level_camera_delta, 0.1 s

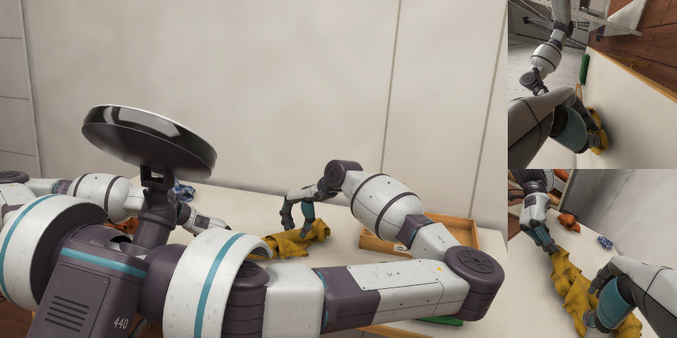R 144 591 1297, -8 99 9, -69 -12 71, 36, tips 21 30 153, 30 86 155, 6 86 155. L -74 631 1259, 33 69 64, -92 10 37, 0, tips 21 -44 154, 29 -64 155, 5 -63 154. Base. Camera 1487, 1 30 96, 100 -3 0

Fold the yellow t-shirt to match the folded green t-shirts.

R485518495502499502500t500500500i500499500m500500500 L500500500t502477492i499517494m501506497 B500500500
